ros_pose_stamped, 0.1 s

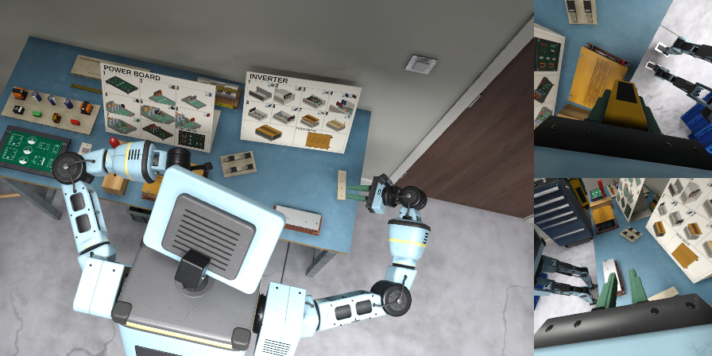R 500 -406 260, 11 81 -57, 99 -12 1, 21. L 407 142 231, 0 2 -100, -98 -20 0, 42. Base. Camera -60 -144 1738, 35 1 -94, 20 -98 6
right_pose: {position: {x: 0.5004, y: -0.4061, z: 0.2603}, orientation: {x: -0.663, y: -0.588, z: -0.349, w: 0.304}}
right_gripper: {position: 0.0209}
left_pose: {position: {x: 0.4072, y: 0.1418, z: 0.2315}, orientation: {x: -0.775, y: 0.632, z: 0.008, w: 0.008}}
left_gripper: {position: 0.0419}
base: {forward: 0.0000, left: 0.0000, turn_left: 0.000}

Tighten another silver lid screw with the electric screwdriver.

right_pose: {position: {x: 0.5008, y: -0.4059, z: 0.2605}, orientation: {x: -0.663, y: -0.588, z: -0.349, w: 0.304}}
left_pose: {position: {x: 0.4063, y: 0.1418, z: 0.2325}, orientation: {x: -0.775, y: 0.632, z: 0.011, w: 0.005}}
left_gripper: {position: 0.0319}
